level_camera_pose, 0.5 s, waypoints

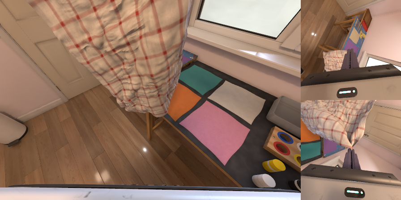R 78 -88 310, -37 53 76, -48 -81 33, 2. L -279 -25 314, 15 69 71, 3 -72 69, 2. Base. Camera 1303, 0 77 63, 100 0 0
R519478327463553576452419533002 L430494329515569571503428569002 B500500500

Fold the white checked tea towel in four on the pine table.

R523477328468556577475417550000 L433481329505560580502420560005 B500499500
